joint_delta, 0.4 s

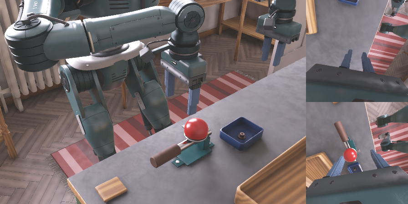R joints 85 32 -82 103 -93 96 167, 444 -102 159, 0 0 -100, -99 12 0, 80. L joints 109 55 -113 107 -82 80 -41, 442 261 154, 0 0 -100, -100 0 0, 30. Torso joints 358. Base. Camera 896 -541 586, -65 51 -57, 62 79 0

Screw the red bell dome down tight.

R505547512578522514533500 L497500498500497496501500 T503 B500500500
